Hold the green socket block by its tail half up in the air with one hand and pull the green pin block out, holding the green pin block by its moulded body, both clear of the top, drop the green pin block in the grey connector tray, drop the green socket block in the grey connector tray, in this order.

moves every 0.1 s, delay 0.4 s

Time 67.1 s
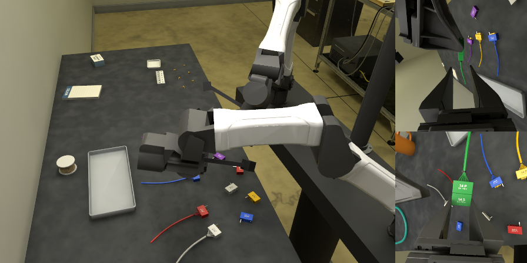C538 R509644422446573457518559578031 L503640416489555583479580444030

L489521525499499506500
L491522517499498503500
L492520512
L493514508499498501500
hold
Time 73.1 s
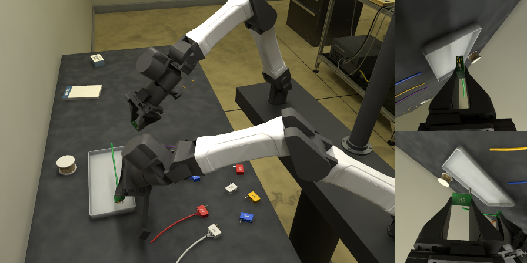C538 R451650458429567480556538426031 L447665411428552546432432471011

R479503515483518499500 L486519497
R485502506 L492519497
L495518497
hold
hold
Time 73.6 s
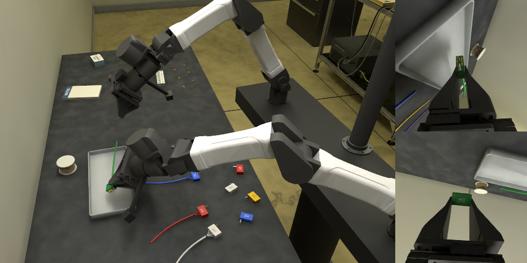C538 R439651474425565492522513403031 L440669419423547543443419485011

hold
R495503497498501500500
hold
hold
L500511497498499499523
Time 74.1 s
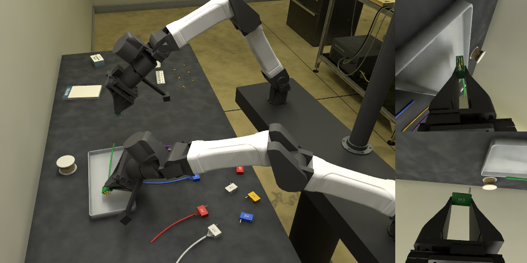C538 R437651476424565492515506401031 L438671419422547542443419486011

hold
hold
hold
hold
hold
R497509489500501499500 L499496495499500501500
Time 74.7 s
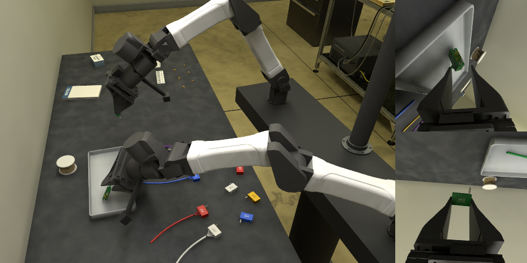C538 R437651475424565492515505401031 L438671419422547542443419486034

R498515478501501497500 L499482494500500503500
R497523461502501496500 L504475492
R496531445 L510469490500501503500
R498538435503500495500 L513456487
R500542435503501495500 L513442484
